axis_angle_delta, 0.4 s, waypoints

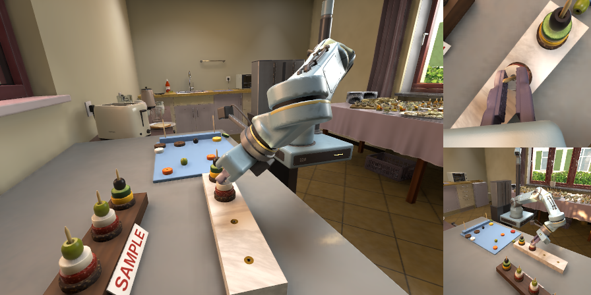R 532 -480 82, -47 -47 -74, -71 70 0, 12. Camera 903 -577 269, -92 22 -32, 24 97 -4

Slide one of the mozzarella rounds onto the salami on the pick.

position: 0.4 0.5 0.4; rotation: 0.47 -0.80 -0.38 0.1
